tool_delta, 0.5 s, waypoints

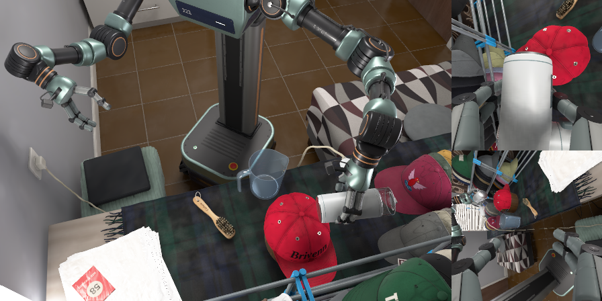R -388 789 675, 72 62 -30, -67 74 -7, 86, tips 0 -52 146, 12 51 147, -12 51 147. L 267 840 399, -23 90 -37, 1 38 92, 60, tips 0 39 145, 12 -40 146, -12 -37 146. Camera 1828, -2 82 57, 100 2 0

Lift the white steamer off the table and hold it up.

R499500500500500500501t500500500i500500500m500500500 L670581509487516535485t500457483i500537490m500534490
